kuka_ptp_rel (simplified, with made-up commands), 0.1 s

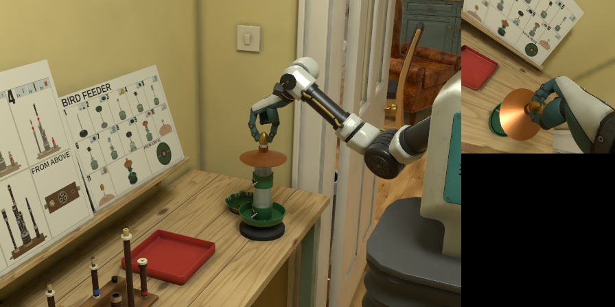R joints 37 30 88 26 -88 4, 575 -426 1056, 0 1 -100, 99 -10 0, 20, tips 14 28 124, 24 62 126, 6 64 125, -10 40 60, -21 40 54. Torso joints 416. Base. Camera -52 1034 1623, 42 -83 -36, -89 -45 0

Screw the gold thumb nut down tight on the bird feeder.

PTP_REL {A1 1.28, A2 -3.53, A3 -1.96, A4 -9.82, A5 -1.87, A6 8.09}
GRIP(4.9)
SET_ring({ring_x 0.0, ring_y 1.0, ring_z -0.7})
SET_little({little_x -0.3, little_y 1.5, little_z -1.4})
